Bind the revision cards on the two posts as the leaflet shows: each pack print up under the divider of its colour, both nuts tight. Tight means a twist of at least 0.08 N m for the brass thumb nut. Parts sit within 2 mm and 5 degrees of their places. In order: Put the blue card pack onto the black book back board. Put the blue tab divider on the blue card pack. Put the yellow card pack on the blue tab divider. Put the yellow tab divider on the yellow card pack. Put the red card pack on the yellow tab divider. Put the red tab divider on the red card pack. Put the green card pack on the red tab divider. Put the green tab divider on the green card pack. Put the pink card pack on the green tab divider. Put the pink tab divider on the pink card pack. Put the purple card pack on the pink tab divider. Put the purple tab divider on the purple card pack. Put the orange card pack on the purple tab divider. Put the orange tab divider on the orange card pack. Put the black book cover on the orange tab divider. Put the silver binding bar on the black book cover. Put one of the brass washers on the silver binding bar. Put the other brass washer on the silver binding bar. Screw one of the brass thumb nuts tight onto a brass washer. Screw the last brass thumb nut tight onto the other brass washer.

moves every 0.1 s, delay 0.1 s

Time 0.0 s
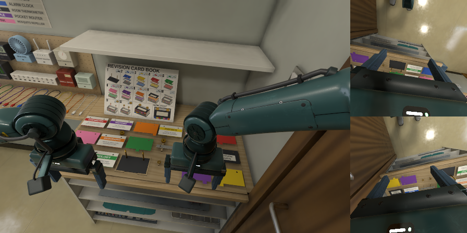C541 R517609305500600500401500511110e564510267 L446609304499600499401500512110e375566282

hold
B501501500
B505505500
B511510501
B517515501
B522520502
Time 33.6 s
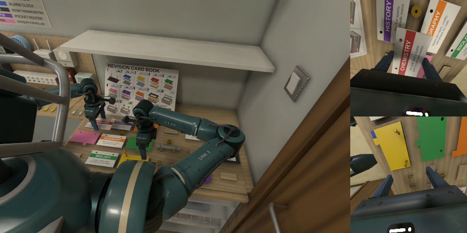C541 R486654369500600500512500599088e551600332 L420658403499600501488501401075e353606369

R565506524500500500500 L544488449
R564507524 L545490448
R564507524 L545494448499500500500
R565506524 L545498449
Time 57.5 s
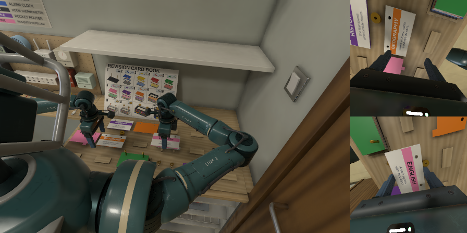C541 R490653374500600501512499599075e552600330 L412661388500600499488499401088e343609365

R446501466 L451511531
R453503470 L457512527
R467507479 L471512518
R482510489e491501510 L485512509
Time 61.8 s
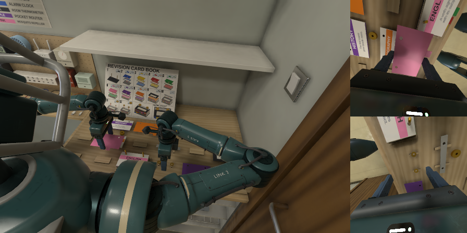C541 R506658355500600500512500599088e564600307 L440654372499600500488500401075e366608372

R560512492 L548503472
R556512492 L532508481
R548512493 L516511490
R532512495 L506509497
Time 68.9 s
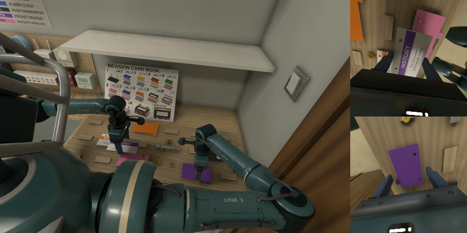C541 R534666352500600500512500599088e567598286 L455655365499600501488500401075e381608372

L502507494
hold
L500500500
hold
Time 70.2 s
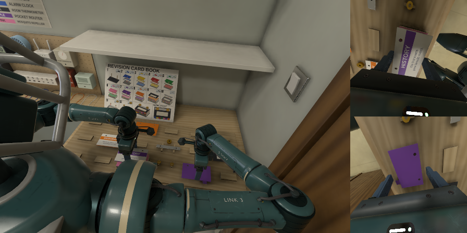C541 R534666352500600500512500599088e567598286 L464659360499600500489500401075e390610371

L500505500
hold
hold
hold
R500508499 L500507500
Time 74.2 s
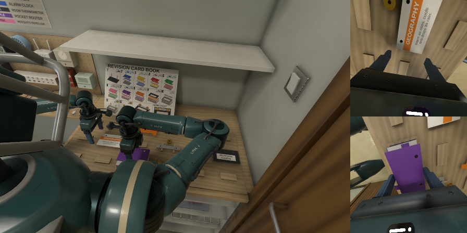C541 R464657360501600500512500599075e537603346 L414666394499600500488500401088e344610365

R500506500
R500508500
R500506500
R500502500
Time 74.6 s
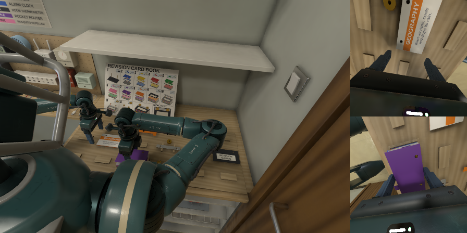C541 R464660360501600500512500599075e537605346 L414666394499600500488500401088e344610365

hold
hold
R500505500
R500510500
R500511500
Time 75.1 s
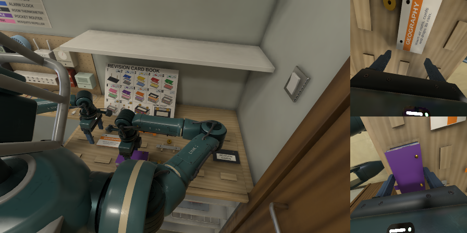C541 R464662360501600500512500599075e537606346 L414666394499600500488500401088e344610365

R500508501500500500510
R500505500499500500508 L500500500
R500502500500500500500
hold
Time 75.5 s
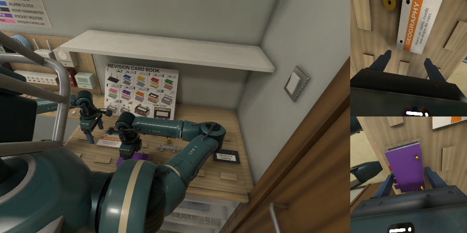C541 R464664360501600500512500599083e537607346 L414666394499600500488500401088e344611365

R500498500500500500504
R501488501
R503478505
R512475517
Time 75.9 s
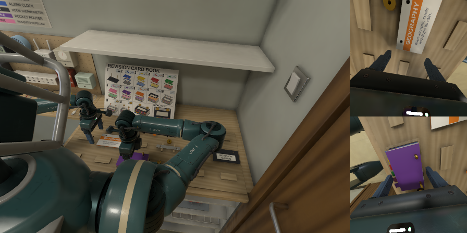C541 R464660361501600500512500599087e537605346 L414666394499600500488500401088e344610365

R522479531 L501499500
R531488543500500501500 L509497499
R536497551 L519495498
R538505553e506497495 L532496496
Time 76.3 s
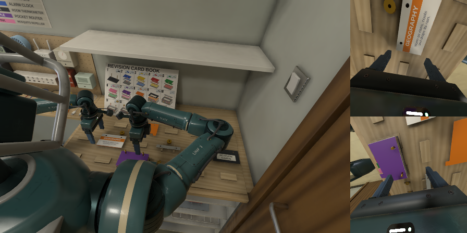C541 R476654378500600500512500599087e541601342 L417665394499600500488500401088e347610367

R539510554 L540499494
R539514554 L533503495
R538516553 L520505497
R535517549501500500500 L508505499
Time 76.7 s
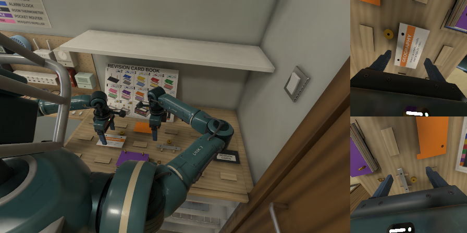C541 R491659401500600499512501599087e540602344 L431666392499600500488500401088e359611370

R531517544
R521516530
R511514516
R504509507
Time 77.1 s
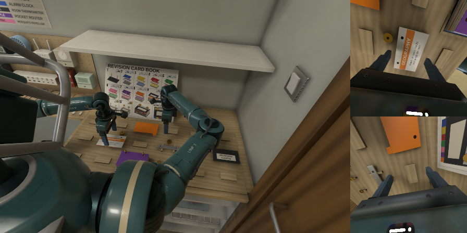C541 R501665414500600499512501599087e534605348 L431666392499600500488500401088e359612370

hold
hold
hold
L500508500
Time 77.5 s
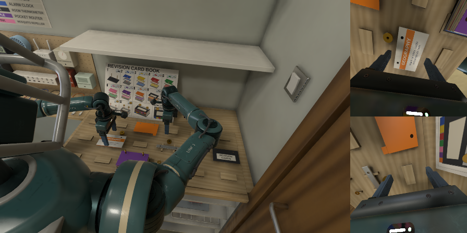C541 R501666415500600500512500599087e534605348 L431666392499600500488500401088e359612370

L500516500
L500518499
L500513500
L500507500
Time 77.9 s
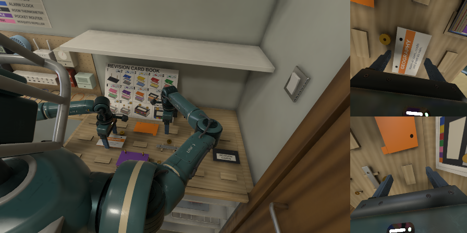C541 R501666415500600500512500599087e534605348 L431673392499600500488500401088e359615370

hold
hold
L500499500500500500482
hold
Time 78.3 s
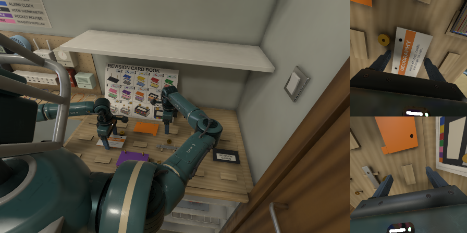C541 R501666415500600500512500599087e534605348 L431673392499600500488500401083e359615369

L500500500
hold
L500498500
L500488500500500500493
L501474500
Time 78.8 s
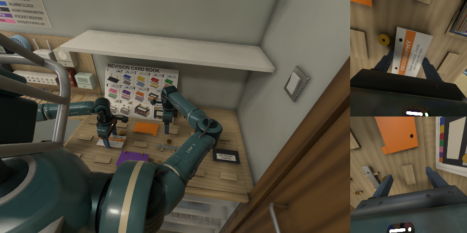C541 R501666415500600500512500599087e534605348 L431673392499600500488500401075e359614370

L502461498500500500504
L505456493
L515466481
L526482469
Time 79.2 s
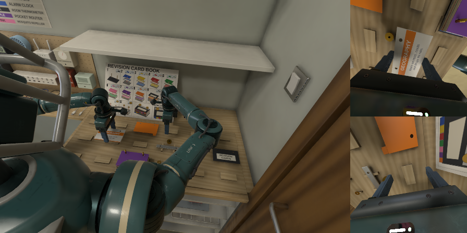C541 R501666415500600500512500599087e534605348 L433657390500600500488500401075e361607371

L533494461
L535499458
L535501457499500500500
L533503460
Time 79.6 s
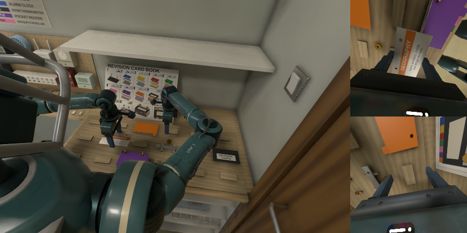C541 R501666415500600500512500599087e534605348 L447654374499600500488500401075e374607373

L524507472
L513510485
L505507494
hold
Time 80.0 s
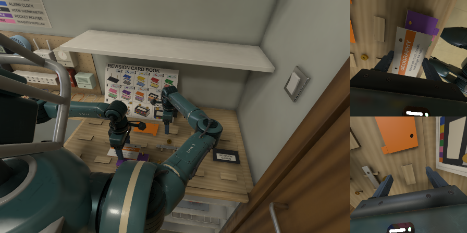C541 R501666415500600500512500599087e534605348 L456657364499600499488499401075e381609372

L500500500
hold
L501500500
L509501496
L517501492
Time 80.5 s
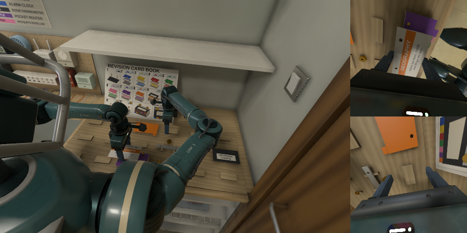C541 R501666415500600500512500599087e534605348 L457657363500600499488499401075e383609372

L519501491
L515501493
L508502496
L503503499
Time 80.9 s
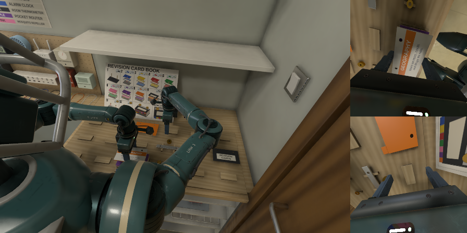C541 R501666415500600500512500599087e534605348 L464658360499600500488500401075e389609371

L501506500
L500507500
L500505500
hold
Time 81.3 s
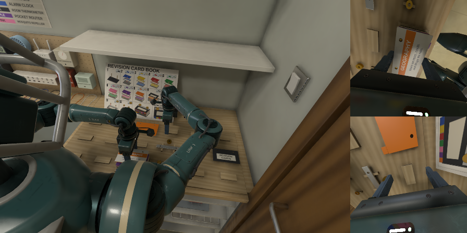C541 R501666415500600500512500599087e534605348 L464660360500600500488499401075e389610371

hold
hold
L500506500
L500511500
L499511500
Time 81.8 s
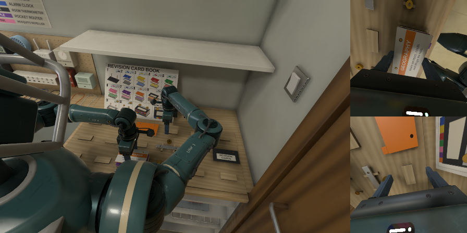C541 R501666415500600500512500599087e534605348 L464662360500600500488499401075e389611371

L500508500500500500510
L500505500500500500509
hold
L500500500
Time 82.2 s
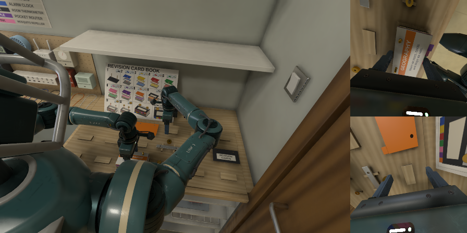C541 R501666415500600500512500599087e534605348 L464665360499600499488499401084e389612370

L500498500
L499489501
L497481503
L488477512
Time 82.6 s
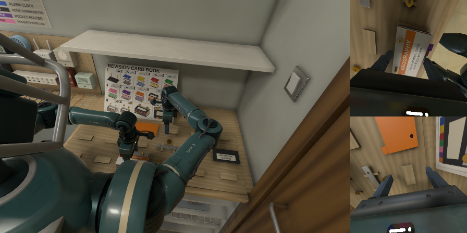C541 R501666415500600500512500599087e534605348 L463662361500600500488499401084e389610371

L477479522
L466487533
L459496540500500500460
L456503543500500500460
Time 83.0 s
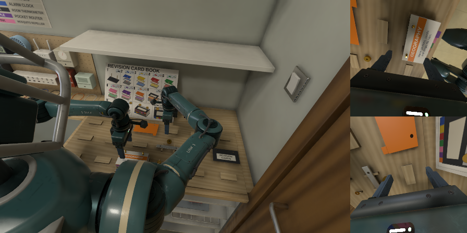C541 R501666415500600500512500599087e534605348 L452655371500600500488500401084e375607373

R498500500 L456506543500500500460
R492496501 L456509543500500500463
R482492502 L457511543
R466493505 L456512543
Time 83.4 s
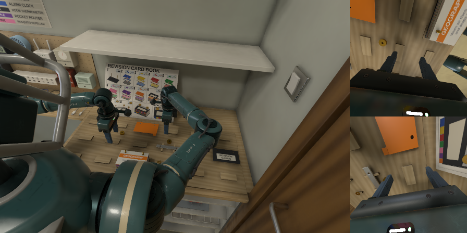C541 R499665415500600500512500599087e532605349 L433658389500600499488499401051e359607371

R452498507 L457512542
R446500508 L460512539501500501500
R450501507 L466512534
R464505505 L478512523
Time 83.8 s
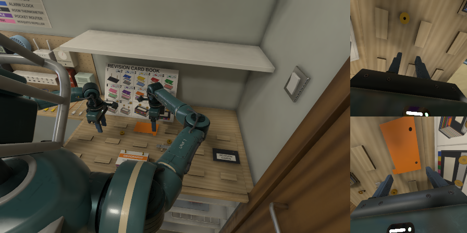C541 R479664418500600500512500599087e519605356 L415663406499600499488499401036e350608368

R480508503 L489511511
R492506501 L496507504
R498502500
hold
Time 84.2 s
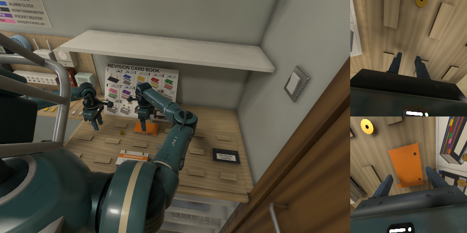C541 R471666419500600500512500599087e515606358 L411667410499600500488499401036e349609368

hold
R500508500
R500516500
R500517500
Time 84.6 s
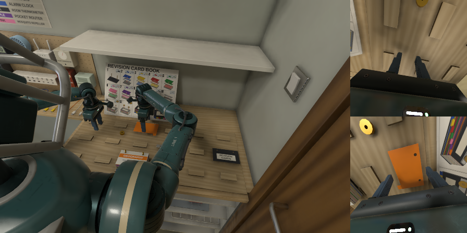C541 R471670418500600500512500599087e514608358 L411667410499600500488500401036e349609368

R500512500500499501483
R500507500
R501502500500500500500
hold
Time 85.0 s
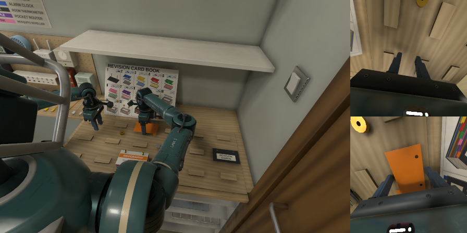C541 R471673418499600500511501599087e514609358 L411667410499600500488500401036e349609368

R500500500
hold
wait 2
R500499500500500500494 L501501500
R500490499 L505501499
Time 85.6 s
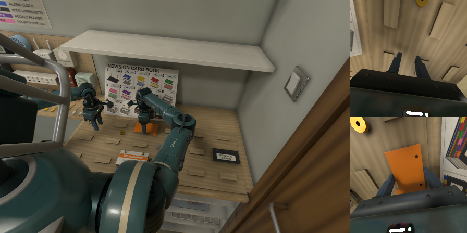C541 R471673418500600500511500599075e514609358 L411667410499600500488500401036e349609368

R500480496 L508500499
R500473484 L507499499
R500472470
R500474456
